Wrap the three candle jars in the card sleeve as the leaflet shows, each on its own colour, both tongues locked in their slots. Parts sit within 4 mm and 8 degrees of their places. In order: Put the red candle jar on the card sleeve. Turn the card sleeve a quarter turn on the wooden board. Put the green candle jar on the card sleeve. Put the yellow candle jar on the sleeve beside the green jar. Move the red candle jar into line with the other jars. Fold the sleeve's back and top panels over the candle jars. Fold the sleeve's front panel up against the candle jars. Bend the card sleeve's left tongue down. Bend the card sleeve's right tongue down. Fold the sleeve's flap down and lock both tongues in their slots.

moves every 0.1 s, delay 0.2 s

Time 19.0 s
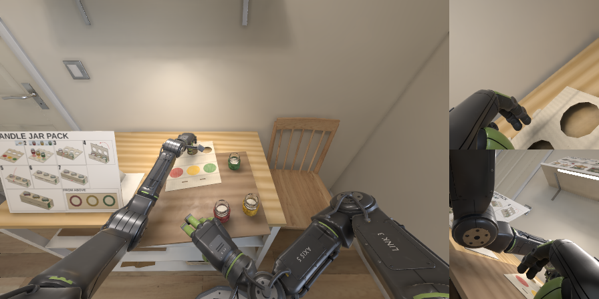C539 R476614294449571549448429548050t515514624i524578625m506579625r490540566l479539560e580589297 L455627407503592540493540409048t515486625i524423625m506422625r490460566l478461560e431608294 E503540

R499519498e501508495 Lt500498500
R500517500e501506495 L500498499
R499511504t500499500i500501500e501502498
R498506509e500498502
R496501512e499495504
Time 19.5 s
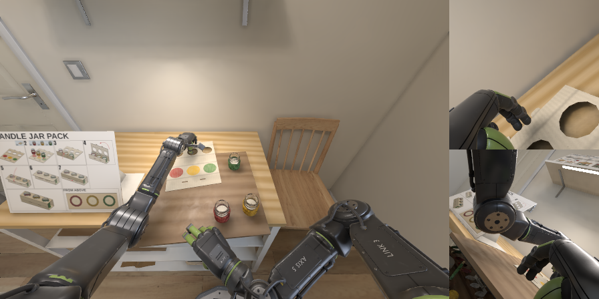C539 R476625294449571549448429548046t515516624i524577625m506577625r490541566l479539559e580595294 L455627407503593538493538408047t515484625i524423625m506422625r490460566l478461560e431606295 E503540

R495499513e499494504
R495499515e499493504
R495500516e499492505
R495500521e498492506
R494500524t494508500e498493505
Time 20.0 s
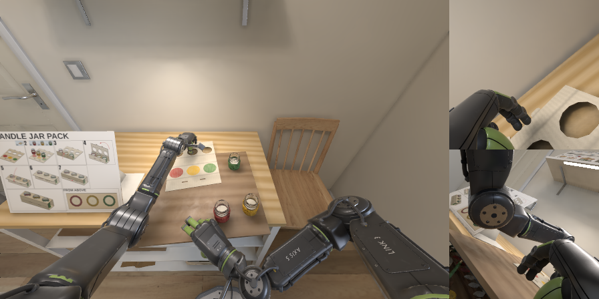C539 R473626300449571548448430549052t519511624i524577625m506577625r490541566l479539559e579593295 L455627407503593538493538408047t515484625i524423625m506422625r490460566l478461560e431606295 E503540

R493502527t491512500e497494505
R493502527t489513500e497494504 Lt501504500
R494501526t488513500e497494504 Lt501505500
R495500525t487513499e497494504 Lt501507500
R495500524t486513499e497495504 Lt500507500
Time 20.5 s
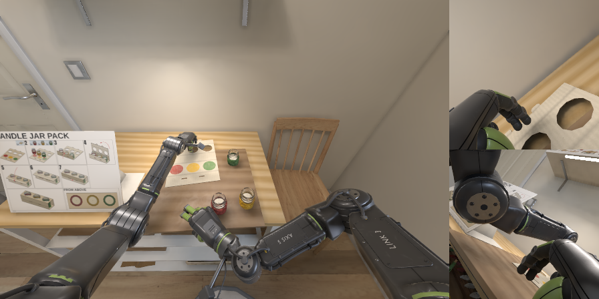C539 R469626311449572547448430549051t521511625i524577625m506577625r490541566l479539559e577588299 L455626408503592538493538408042t515480624i524423625m506422625r490460566l478461560e431606296 E503540

R495499523t486513498e497496503 Lt500508501
R498499518t485514498e498497502 Lt500508501
Rt483518497 Lt500507501
R501501514t482521497
Rt481523496 Lt500507500
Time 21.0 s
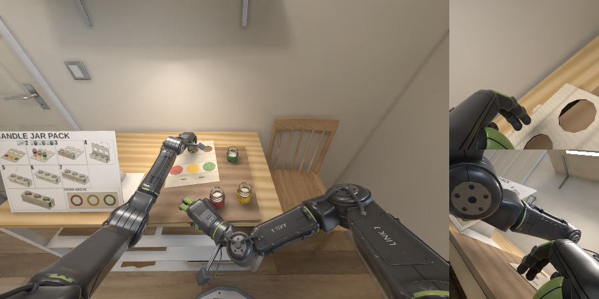C539 R467625317448572545448431550055t522508625i524577625m506577625r490541566l479539559e576586301 L455626408503592538493538408045t515483624i524423625m506422625r490460566l478461560e431606297 E503540

Rt481524495
Rt480526495 Lt500507500
Rt479527494
R501500512t479528494 Lt499507501
R501499504t480529493
R501497497t480530493
R500496497t482529492
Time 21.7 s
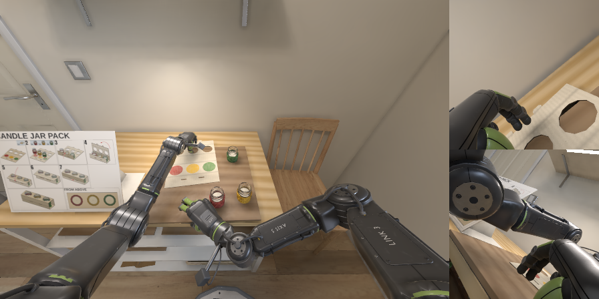C539 R467626316448573545448432551052t519510625i524577625m506577625r490541566l479539559e576586301 L455626408503592538493538408047t515484624i524423625m506422625r490460566l478461560e431606297 E503540

R499497500
R498497508t491521494e497496503
R497497515t494518495e497493504
R495497519t495516495e497493504 Lt500509500
R494497522t496515496
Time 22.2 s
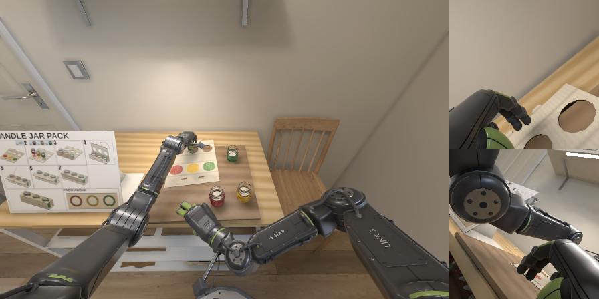C539 R466626314449572547448431550041t507522623i524577625m506577625r490541566l479539559e574588300 L455626408503592538493538408045t514483625i524423625m506422625r490460566l478461560e431606296 E503540

R495496519t497513497
R497496517t498512497
R498497512t499510498 Lt501510500
Rt500510498 Lt501510500
Rt500508499
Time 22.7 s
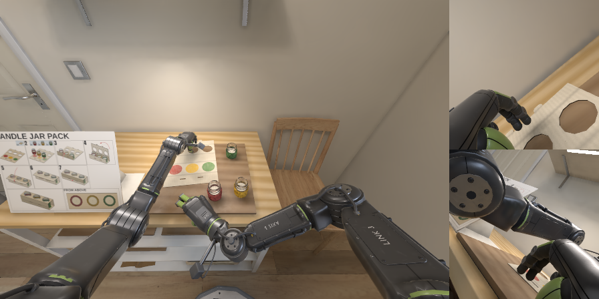C539 R463626320449572547448430550040t509522623i524577625m506577625r490541566l479539559e572587301 L455626408503592538493538408046t514483624i524423625m506422625r490460566l478461560e431606296 E503540

Rt500507499 Lt501510500
Rt500506499
Rt500505499
R500498502t501504499
R500496500t501503500 L500500498
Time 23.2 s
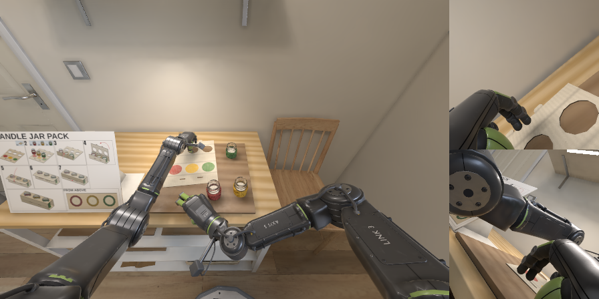C539 R463626321449571548448430549041t512522624i524577625m506577625r490541566l479539559e572586301 L455626408503592538493538408046t515484624i524423625m506422625r490460566l478461560e431606296 E503540

R502491494t501502500 L500491499
R505482490t501501500e504491503 L501480497500499499500t501517499i500492500m500492500
R509470493501502501500t501495501e507484505 L504469487500498496500t501516499i500485500m500485500
R513461499501504501500t501493501e509479505 L507466474498497492500t500507500i500486500
R515455503502504501500e512474505 L509471462497495488500t499500501
R518455506502504501500t501496500e515472503 L511477455496494486500
